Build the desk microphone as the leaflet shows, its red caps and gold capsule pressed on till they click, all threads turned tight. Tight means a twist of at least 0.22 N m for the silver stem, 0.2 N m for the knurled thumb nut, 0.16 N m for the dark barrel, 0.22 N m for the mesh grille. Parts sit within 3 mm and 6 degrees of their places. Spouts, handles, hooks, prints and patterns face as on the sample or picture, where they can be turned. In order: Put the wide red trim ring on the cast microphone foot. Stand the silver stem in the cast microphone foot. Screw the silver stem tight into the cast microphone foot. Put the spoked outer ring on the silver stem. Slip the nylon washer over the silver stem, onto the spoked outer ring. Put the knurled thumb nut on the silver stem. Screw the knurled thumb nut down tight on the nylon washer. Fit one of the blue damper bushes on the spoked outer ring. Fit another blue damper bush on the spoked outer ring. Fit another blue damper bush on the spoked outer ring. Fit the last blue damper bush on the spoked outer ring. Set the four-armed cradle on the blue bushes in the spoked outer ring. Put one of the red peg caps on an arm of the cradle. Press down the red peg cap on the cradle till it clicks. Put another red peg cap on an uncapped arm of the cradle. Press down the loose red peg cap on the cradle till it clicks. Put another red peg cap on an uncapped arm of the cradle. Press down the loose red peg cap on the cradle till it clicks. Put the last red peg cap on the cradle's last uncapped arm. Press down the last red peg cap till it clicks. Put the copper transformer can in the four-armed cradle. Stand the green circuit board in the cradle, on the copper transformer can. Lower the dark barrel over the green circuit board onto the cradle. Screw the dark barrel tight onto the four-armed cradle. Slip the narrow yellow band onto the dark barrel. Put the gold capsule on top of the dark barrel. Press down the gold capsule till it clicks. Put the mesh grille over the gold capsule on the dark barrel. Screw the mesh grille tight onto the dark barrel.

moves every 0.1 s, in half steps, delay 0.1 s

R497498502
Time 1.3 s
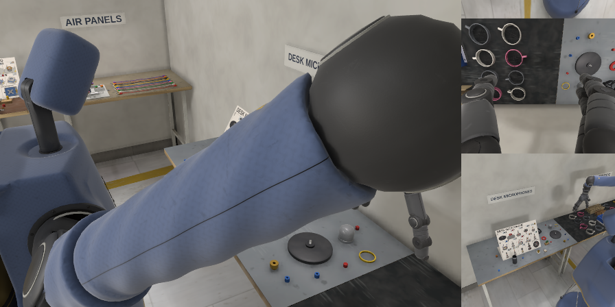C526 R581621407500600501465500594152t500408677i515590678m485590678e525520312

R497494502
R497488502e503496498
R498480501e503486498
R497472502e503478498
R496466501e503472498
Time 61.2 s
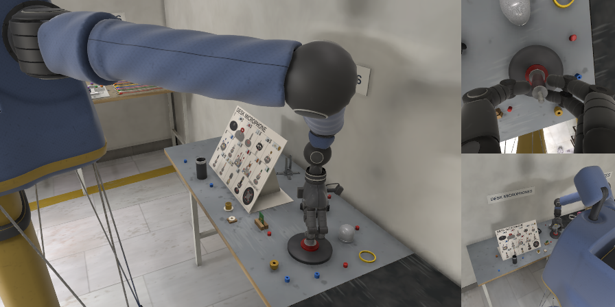C526 R558681473500600492510492401025t500476658i515523660m485523660e530537392

R497496501500418500500t500503500i500497500m500496500
R494498498500450500500t500505500i500495500m500495500
Rm500495500
Rt500498500i500495500m500495500
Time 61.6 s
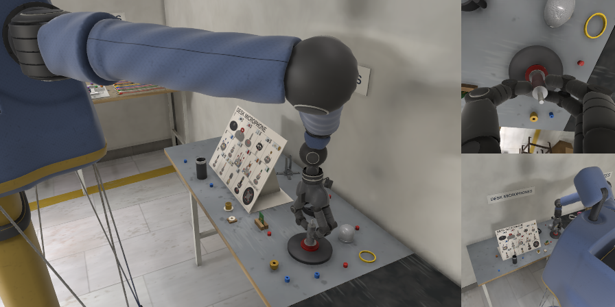C526 R557680473504600493555492417018t500479658i515519660m485519660e530536391

R498496499500500500500i500495500m500499500
Ri500499500
Rt500504499i500499499m500497498
Rt500507498i500497498m500495498
R497496503500506500500i500497498
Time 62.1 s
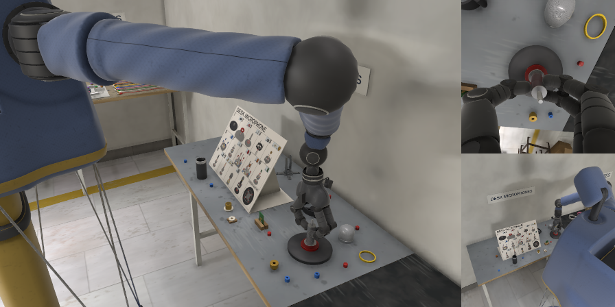C526 R558680473504600493555492417017t500477658i515517660m485517660e530536391

R497496501500534500500i500496498m500495498e502502505
R499496502500566500500
R499496502500588500500t500505497m500495497
R499496502498598499500t500506497i500495498m500494497
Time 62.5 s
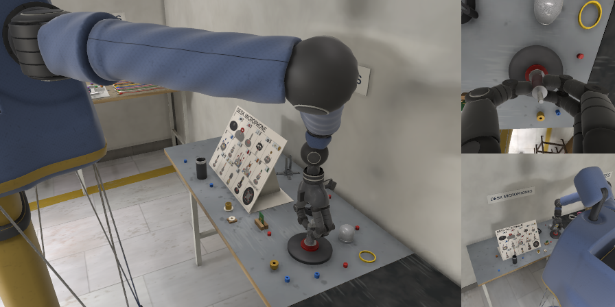C526 R558680473502600493534492406015t500479658i515516660m485516660e530536392

R499496502498604499500t500507496i500495497m500493496e500516504
R499496502498604499500
R500496500500604500500
R500496500501602498500i500494497e494514487
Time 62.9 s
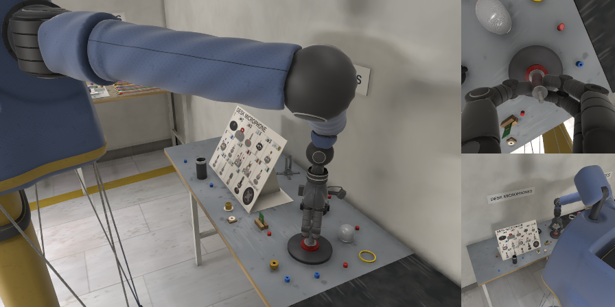C526 R558680473497600492462492408014t500480658i515516660m485517660e530539392

R500496500499604497500
R500496500498604499500
R500496500500604500500
R498496499500604500500e489512479
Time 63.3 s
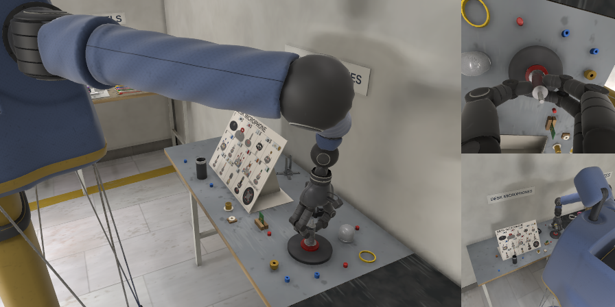C526 R558681473493600496410492458014t500480658i515517659m485517660e528542389

R498496499501604498500
R497496501499602497500
R497496501498600499500
R497496501500600500500e487510478
